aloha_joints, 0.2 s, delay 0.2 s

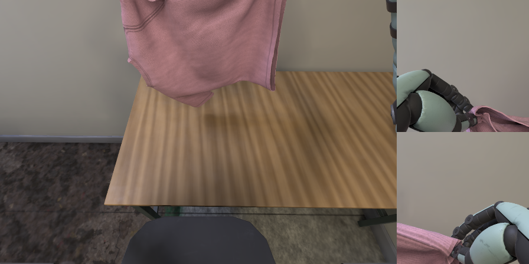R joints 68 48 -14 109 77 -98 81, 563 -154 508, 46 38 -81, 87 1 50, 0, tips 12 38 102, 22 45 104, 4 47 104. L joints 78 63 -33 111 77 -82 88, 559 145 511, 46 -37 -80, -87 0 -50, 0, tips 14 -37 103, 18 -48 106, 4 -43 104. Torso joints 298. Base. Head 0 52. Camera 105 0 615, 56 0 -83, 0 -100 0
[1.355, 1.092, -0.578, 1.930, 1.353, -1.435, 1.543, 0.00, 0.014, -0.037, 0.103, 0.018, -0.048, 0.106, 0.004, -0.043, 0.104, 1.191, 0.829, -0.239, 1.906, 1.341, -1.717, 1.408, 0.00, 0.012, 0.038, 0.102, 0.022, 0.045, 0.104, 0.004, 0.047, 0.104, 0.298, 0.000, 0.000, 0.000, 0.000, 0.906]

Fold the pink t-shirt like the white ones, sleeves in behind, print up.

[1.355, 1.092, -0.577, 1.930, 1.352, -1.435, 1.543, 0.00, 0.016, -0.060, 0.091, 0.016, -0.028, 0.096, 0.004, -0.037, 0.100, 1.191, 0.829, -0.239, 1.906, 1.341, -1.716, 1.408, 0.00, 0.016, 0.058, 0.091, 0.016, 0.031, 0.098, 0.003, 0.041, 0.101, 0.298, 0.000, 0.000, 0.000, -0.002, 0.906]
